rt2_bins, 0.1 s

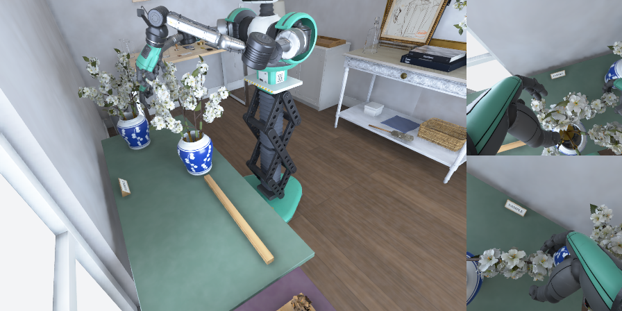R 571 -157 1117, -25 5 -97, 95 -20 -26, 62, tips 15 9 124, 24 86 126, 6 85 125, -10 40 66, -21 39 60. L 588 73 1307, -29 -42 -86, -94 -7 34, 68, tips 15 -5 125, 24 -88 125, 6 -88 125, -10 -40 67, -21 -39 60. Base. Camera 786 1019 1591, -37 -71 -60, -85 52 -9

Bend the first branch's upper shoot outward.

0 128 128 128 128 128 128 108 128 130 128 128 126 128 128 125 128 128 128 128 128 128 128 128 128 128 128 128 128 75 128 128 128 128 128 128 128 128 128 128 128 128 128 128 128 128 128 128
